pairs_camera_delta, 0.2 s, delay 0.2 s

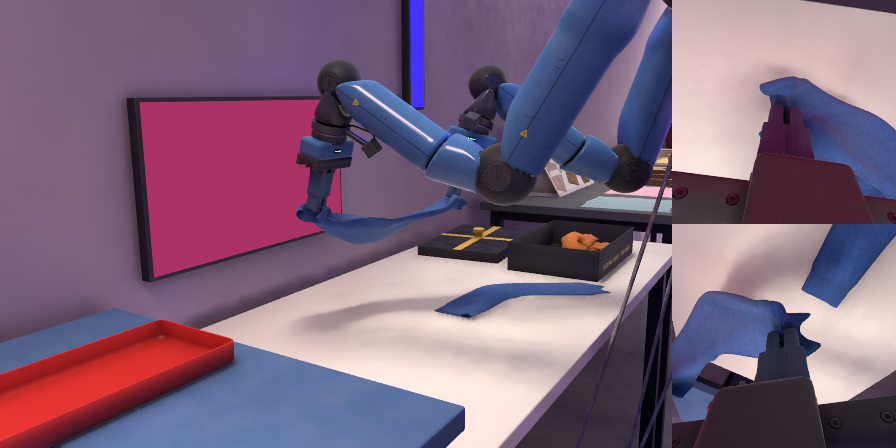R 233 -63 1257, -30 95 4, 95 30 -7, 2. L -36 -38 1158, -19 92 35, 65 -15 74, 3. Base. Camera 403, -3 -98 -18

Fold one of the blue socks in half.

R: position x=-1 y=-13 z=-2 grip=+1 | L: position x=+0 y=-15 z=-4 grip=-1 | base forward=+0 left=+0 turn_left=+0.0
